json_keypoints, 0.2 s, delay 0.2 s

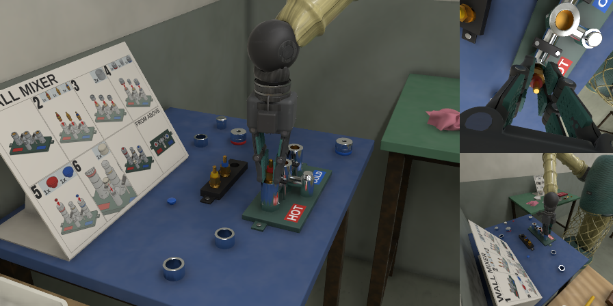R 748 171 947, -1 0 -100, -94 -34 1, 16. Camera 335 876 1390, 52 -73 -45, -82 -58 -1
{"arm": {"points": [748.4, 170.7, 1066.8, 764.7, 176.9, 946.7, 730.8, 164.7, 946.9]}}

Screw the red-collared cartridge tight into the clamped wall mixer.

{"arm": {"points": [748.2, 171.7, 1067.7, 757.8, 169.0, 947.7, 738.1, 172.3, 947.7]}}
